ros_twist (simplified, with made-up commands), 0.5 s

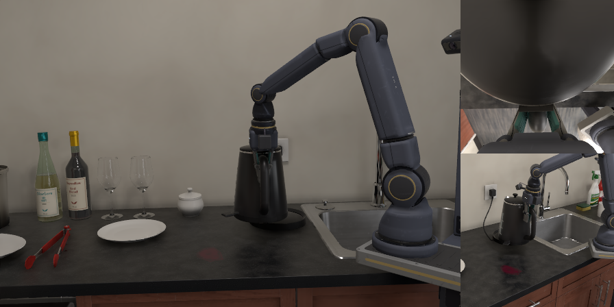R 497 6 187, 10 -9 -99, -70 -71 -1, 5. Camera -260 907 434, 69 -71 -15, -72 -69 -3

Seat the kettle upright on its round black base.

twist: {linear: {x: 0.054, y: -0.192, z: -0.010}, angular: {x: -0.01, y: -0.02, z: 0.00}}
gripper: {position: 0.000}
